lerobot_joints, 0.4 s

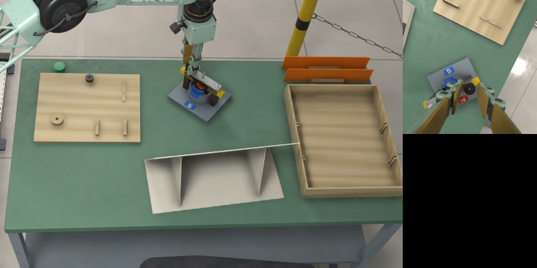R joints -3 62 54 0 64 14, 1066 48 143, 0 0 -100, 19 98 0, 37. Torso joints 155. Base. Camera 249 -1007 1740, 37 42 -83, 84 -53 10
{"j1.pos": -2.6, "j2.pos": 62.2, "j3.pos": 53.8, "j4.pos": 0.2, "j5.pos": 64.3, "j6.pos": 13.5, "grip.pos": 21, "t1.pos": 155.0, "forward.pos": 0.0, "left.pos": 0.0, "turn_left.pos": 0.0}

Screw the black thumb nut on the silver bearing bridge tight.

{"j1.pos": -2.6, "j2.pos": 62.4, "j3.pos": 53.4, "j4.pos": 0.0, "j5.pos": 64.6, "j6.pos": -24.7, "grip.pos": 21, "t1.pos": 155.0, "forward.pos": 0.0, "left.pos": 0.0, "turn_left.pos": 0.0}
